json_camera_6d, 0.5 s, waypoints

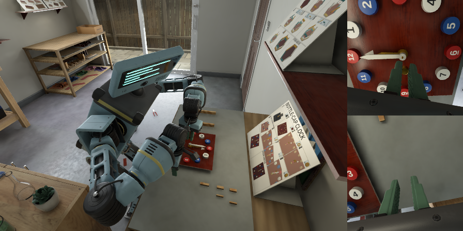R 9 239 784, 2 82 58, -26 56 -79, 21. L 87 119 963, 2 80 60, -87 -28 40, 12. Base. Camera 1606, -3 -81 -59
{"right": {"position": [0.009, 0.239, 0.784], "rotation": [0.965, 0.138, -0.221, -0.260, 0.561, -0.786], "gripper": 0.021}, "left": {"position": [0.087, 0.119, 0.963], "rotation": [-0.492, 0.530, -0.691, -0.870, -0.282, 0.404], "gripper": 0.012}, "base": [0.000, 0.000, 0.000]}

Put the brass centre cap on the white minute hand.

{"right": {"position": [0.008, 0.239, 0.784], "rotation": [0.965, 0.138, -0.221, -0.260, 0.561, -0.786], "gripper": 0.021}, "left": {"position": [0.087, 0.133, 0.958], "rotation": [-0.492, 0.525, -0.694, -0.870, -0.277, 0.407], "gripper": 0.007}, "base": [0.000, 0.000, 0.000]}
